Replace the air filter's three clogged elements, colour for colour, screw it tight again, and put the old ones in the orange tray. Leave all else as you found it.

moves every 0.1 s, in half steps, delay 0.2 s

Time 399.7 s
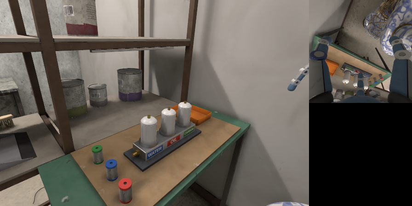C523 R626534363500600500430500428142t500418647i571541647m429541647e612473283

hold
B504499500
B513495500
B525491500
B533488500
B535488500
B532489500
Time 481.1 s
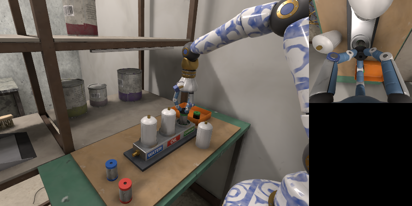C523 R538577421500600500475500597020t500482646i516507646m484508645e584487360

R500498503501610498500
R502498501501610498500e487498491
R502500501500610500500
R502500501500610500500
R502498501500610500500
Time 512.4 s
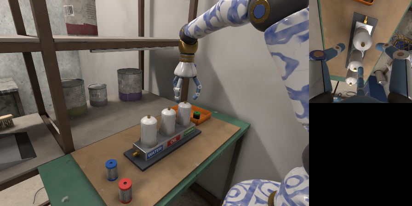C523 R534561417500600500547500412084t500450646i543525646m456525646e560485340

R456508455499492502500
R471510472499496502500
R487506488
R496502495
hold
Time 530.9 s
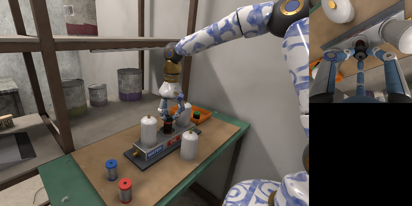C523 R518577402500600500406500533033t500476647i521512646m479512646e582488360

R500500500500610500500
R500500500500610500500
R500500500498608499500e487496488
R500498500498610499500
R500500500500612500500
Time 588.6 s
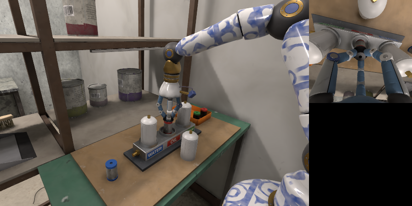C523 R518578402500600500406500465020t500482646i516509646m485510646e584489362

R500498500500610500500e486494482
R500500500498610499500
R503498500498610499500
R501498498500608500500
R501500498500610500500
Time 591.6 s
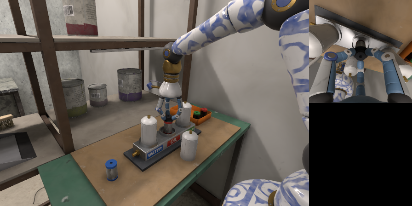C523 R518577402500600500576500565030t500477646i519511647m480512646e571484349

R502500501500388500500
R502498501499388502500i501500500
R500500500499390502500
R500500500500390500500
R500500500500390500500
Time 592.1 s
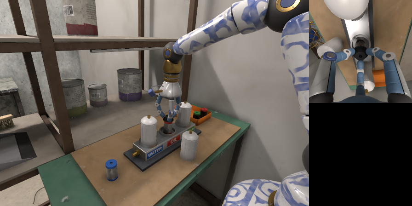C523 R518577402500600500482500598032t500476646i521512647m479512646e575485353

R500500500500390500500
R500500500502390501500e520508520
R500500500502390501500
R500498500500390500500
R500498500500390500500
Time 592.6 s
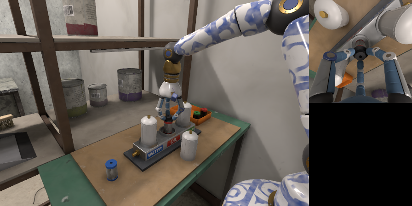C523 R518577402500600501406500535033t500476646i521512647m479512646e580487357

R500500500500390500500
R501500498500390500500
R500500500500390500500e523518527
R500500500502390501500
R500500500500392503500
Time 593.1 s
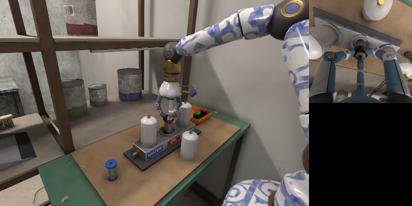C523 R518577402500600500422500437033t500476646i521512647m479512646e584489362

R501500498500396500500
R500500500500408500500
R500500500500442500500
hold
hold
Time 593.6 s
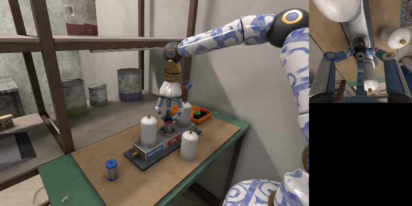C523 R518577402500600500502500400033t500476646i521512647m479512646e589494369

hold
R500498500500494500500t500504500i496498500m504498500
R500498500500488500500
R499500502500490500500t500504500i496498500
R499500502500502500500t500504500i496497500m504498500
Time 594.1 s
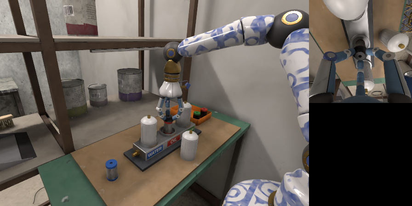C523 R518577402500600500509500400030t500477646i520511647m480511646e590495370

R500500500500532500500t500504500i496497500m504498500e498496496
R501500498500566500500t500501500i499499500m501499500
R500500500500590500500t500506497i491496495m508495495
R498500499500602500500t500512494i483493491m515489491
R500500500500610500500t500515492i479491488m519487488
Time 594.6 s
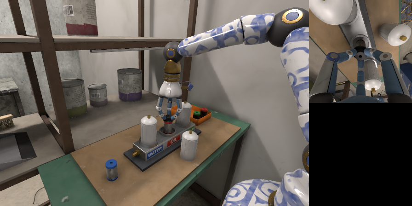C523 R518577402500600500479500402023t500480647i517508647m484511647e589494368

R500498500498610499500i479492489e481484479
R500498500498610499500i480493489
R499498502500610500500m518487489
R500498500500610500500
R500498500498610499500i480494489m517486489
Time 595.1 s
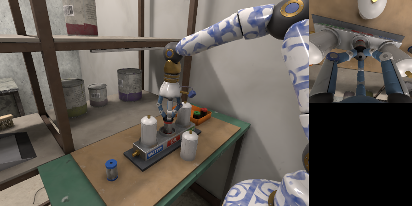C523 R518577402500600500406500466020t500482645i516507646m485510646e584489362

R499498502498610499500e483494485
R500498500501610498500
R502498501501610498500
R502498501498610499500
R502498501498610499500
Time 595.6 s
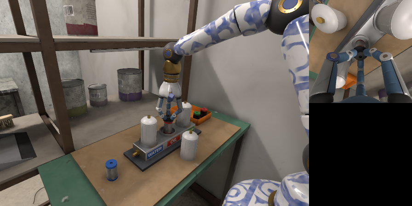C523 R518577402500600501422500562020t500482645i515508646m484509646e579486356

R502500501500610500500
R503500500500610500500e491496488
R503498500500610500500i480495489
R503500500500610500500
R501500498500610500500
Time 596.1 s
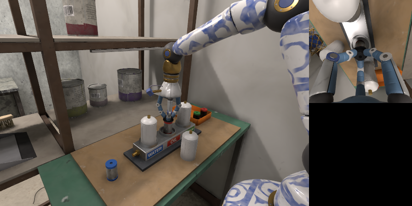C523 R518577402500600500513500599020t500482646i515508646m484509646e574485352

R501498498498610499500
R501500498498610499500
R501500498500610500500
R501498498500608500500e493498490
R501500498498598499500
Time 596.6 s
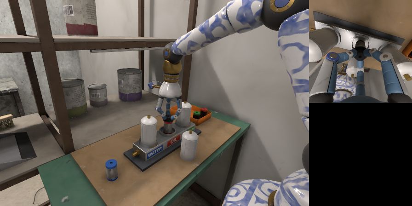C523 R518578402500600500587500549020t500482646i515508645m484509646e570484349

R501500498498582499500
R500498497501548498500
hold
R498500499500502500500
hold
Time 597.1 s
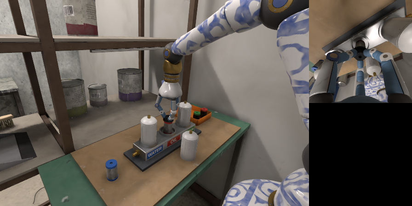C523 R518577402500600500596500472020t500482646i515508645m484509646e568484346

Rt500510495i486495493m514490492
R500498497500496500500t500503499i495499498m505496498
R500498497500492500500t500499500i501500500m499500500
R500500497500482500500t500499500i501500500m499501500
R498500499500466500500t500498500i501501500m499501500
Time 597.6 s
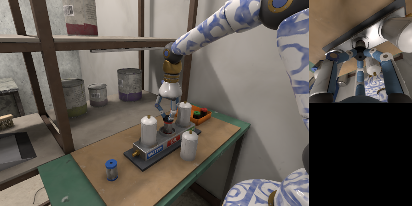C523 R518577402500600500596500473021t500481646i515509646m483509646e568484346

R500500500500434500500t500498500i501501500m498501500
R500500500502406501500t500498500i502501500
R500500500502394501500i502500499m498501500
R500500500500392500500i501500499
R502500501500390500500e517504517
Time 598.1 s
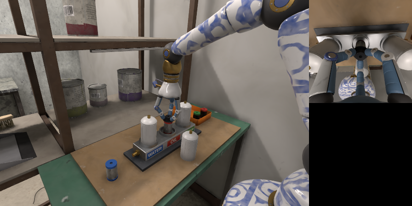C523 R518577402500600500596500529027t500478646i518511646m481510646e569484347

R502498501499390502500t500499500i501501501m499501500
R500498500499390502500i502501501
R498500499500392500500t500498500i502502501m499501500
R500500500500390500500
R500500500500390500500
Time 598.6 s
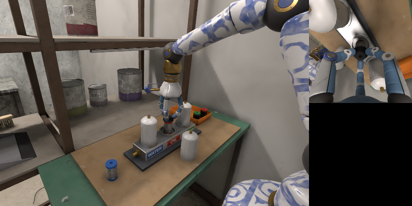C523 R518577402500600500526500597030t500477646i520511646m479511646e573485351

R500500500502392501500e520504517
R501500498500392500500i501500500
R502498501500390500500
R500500500499392502500
R500500500499392502500
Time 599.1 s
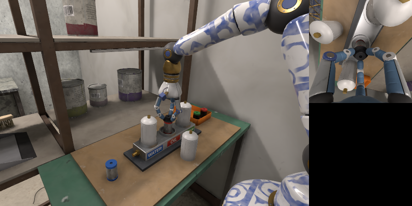C523 R518577402501600500431500572033t500476646i521512646m479512646e577486355

R500500500502392501500
R500498500502390501500e521510523
R500500500500390500500
R500500500500392500500
R498500499500392500500
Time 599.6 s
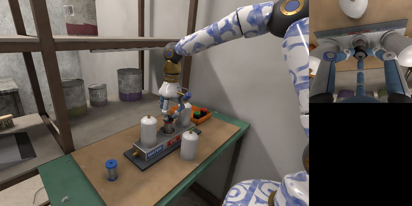C523 R518577402500600500402500478033t500476646i521512646m479512646e582488360

R501498498502390501500
R502500501502392501500e523520527
R500500500500396500500
R500500500500408500500
R500500500500444500500
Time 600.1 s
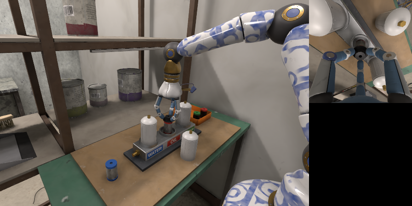C523 R518577402500600501457500410033t500476646i521512646m479512646e587492366

R501500498500478500500
hold
hold
R500498500500494500500t500501500i498499500m502499500
R500500500500488500500t500507500i496498500m504498500
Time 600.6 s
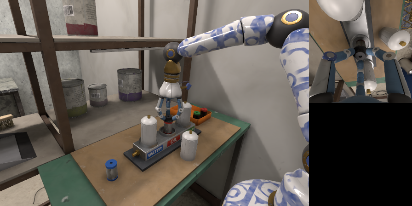C523 R518577402500600500501500400033t500476646i521512646m479512646e590495369

R500500500t500509500m504498500
R500500500500502500500t500504500i496498500m504498500
R500500500500532500500t500498500i496498500m504498500
R501500498500566500500i496498500m500500499
R501500498500594500500t500505498i496498498m504497498
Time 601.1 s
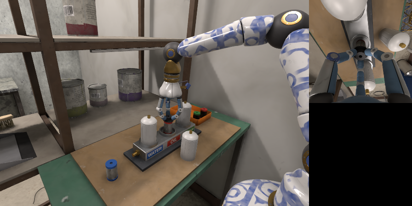C523 R518577402500600500505500400024t500481647i518510646m482511647e590495370

R500500500500608500500t500512496i489494494m512493494e482482477
R499500502498614499500t500517493i482491489m519489489
R499498502498618499500t500516493i480491488m520488488
R498498499500618500500m518487488
R498498499500618500500
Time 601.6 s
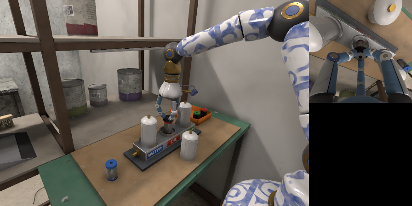C523 R518578402500600500421500438020t500483646i516507646m485511646e586490364

R499498502500616500500m518486489
R499498502498616499500i480493489e485492484
R499498502500616500500
R499498502500616500500
R502498501500618500500
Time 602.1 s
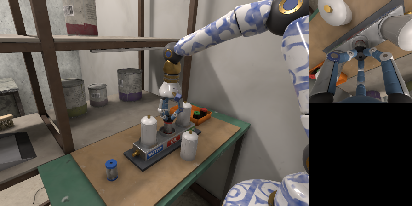C523 R518578402500600500409500542020t500483646i516507646m485511646e580487357

R502500501498618499500
R502500501498616499500
R502498501500616500500e489496487
R502498501501616498500
R502500501500616500500
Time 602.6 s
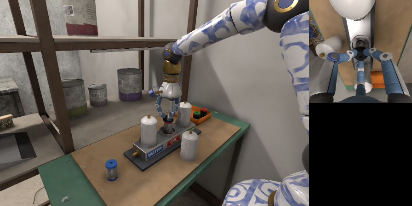C523 R518578402500600499495501600020t500483646i516507646m485511646e575485353

R503500500500604500500i480494489
R503498500500592500500
R501500498500578500500
R501500498501564498500
R501498498500554497500
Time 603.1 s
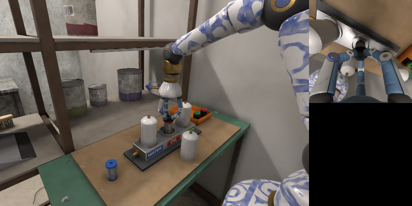C523 R518578402500600500580500560020t500483646i516507646m485511646e571484349

R501500498498546499500
R501500498500544500500
R501498498500546500500i480495489e501498498
R501500498500546500500
R501500498500544500500
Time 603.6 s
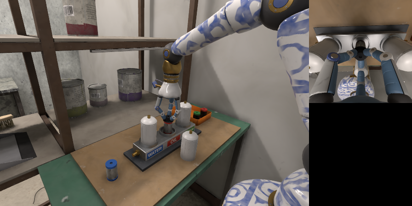C523 R518578402500600500599500516020t500483646i516507646m485511646e569484347

R501498498500542500500m517485488
R501500498500538500500i478497489
R501500498500524500500
Ri478498490m515483489
hold
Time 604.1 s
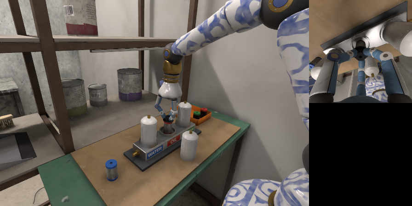C523 R518578402499600500598501479020t500483646i517506646m486512646e568484346

hold
R500500500500498500500t500508497i489498496m508492496
R500498500500496500500t500501500i499500500m501500500
Rt500499500i501500500m499500500
Rt500498500i501501500m499500500
R502496501t500498499i501501499m498500499
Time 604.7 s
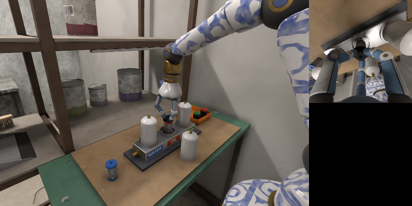C523 R518578402499600500598501480021t500482646i518506646m486513646e568484346

R501492498t500497499i502502499m498501499
R501484498500498500500t500491500i506506500m491503500
R501478498500492500500t500486501i511509501m486505501
R505478496500474500500t500482501i514512501m482507501
R509480492500452500500t500481500i516512500m482508500
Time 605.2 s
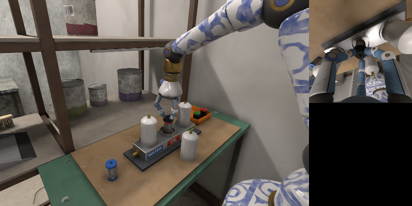C523 R518576402500600500598500480029t500478646i521508646m483514646e569483346

R515482483500426500500t500483500i515510500m484508500
R520486480500406500500m489505500
R526492475500396500500
R530498470500392500500
R532500466500392500500
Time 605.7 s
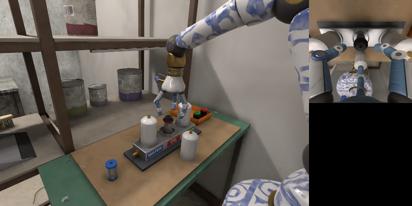C523 R521571399500600500594500533079t500452647i541523647m459524647e573481343

R533502465500394500500
R531504468500392500500
R527506470500392500500
R526510472500394500500
R526514475498398499500
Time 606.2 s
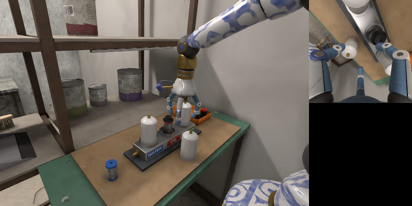C523 R530571390500600500523500597084t500450647i543525647m457525647e581477336

R522514477500412500500
R519514481500436500500
R515510483500462500500
R512508487498484499500
R509504492
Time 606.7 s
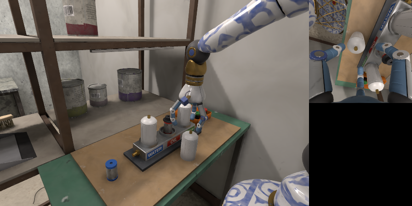C523 R536575383500600500442499582084t500450647i543525647m457525647e585475330

hold
hold
hold
hold
R500510500t500505500i495498500m504497500
R501524498
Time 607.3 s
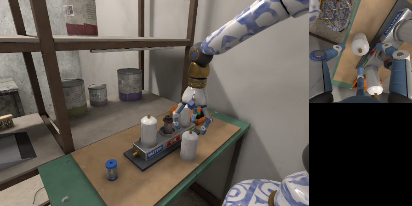C523 R538576381500600500437500577084t500450647i543525647m457525647e585474329

R501538498t500505500m504498500
R501548498t500505500i496497500m504498500
R501550498t500505500i496497500m505498500
R503546500t500505500i496497500e496510529
R501534498t500505500i496498500m504497500
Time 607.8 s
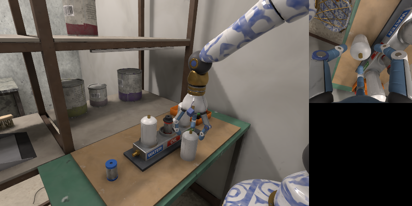C523 R538584381500600500437500577074t500456647i539523647m461522647e584475333

R500522500t500505500i495498500m504497500
Rt500505500i495498500m504497500
Rt500505500i496497500m505498500
Rt500506500i496497500m505498500
R500500500t500502500i498499500m502499500
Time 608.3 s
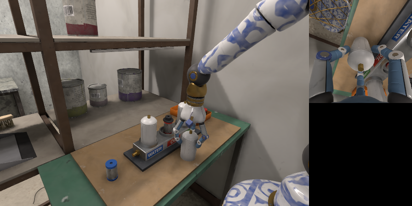C523 R538592381500600500437500577059t500464647i532519647m467519647e583477338

Rt500513495i484491494m516491494
Rt500524490i470483485m530482485
Rt500532485i461478477m538477477
Rm537478478
Rt500530486
R500488500500498500500i463478478
R500476500500492500500m538479478
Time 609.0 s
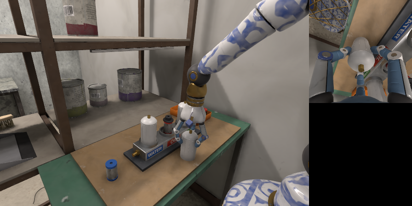C523 R538592381500600500437500577052t500468646i530518646m469517646e583477338

R499464502500470500500
R495458506502444501500
R492452511502418501500
R487446515500400500500
R483444517501392498500
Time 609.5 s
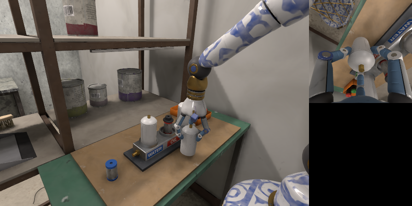C523 R537585381500600500421500561052t500468646i530518646m470518646e584476334

R480444520500388500500
R479446522500388500500
R478446523500390500500
R478446523502388501500
R478448523502388501500
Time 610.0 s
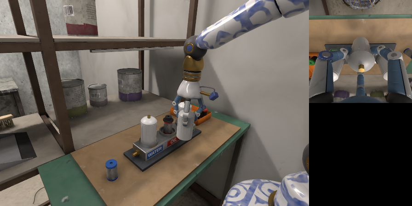C523 R533570386500600500405500468052t500468646i530518646m470518646e586476334

R480454520500388500500e504508528
R480460520500388500500
R481472523502388501500
R478482523502388501500
R473492527502394501500
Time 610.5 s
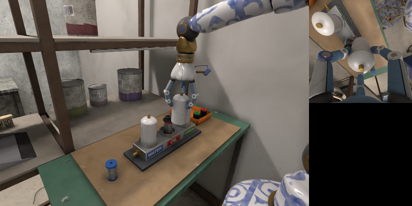C523 R527557392500600500480500402052t500468646i530518646m470518646e586477340

R470496530500404500500
R473500527500430500500
R479500522500458503500
R487500515500482503500
R490500510
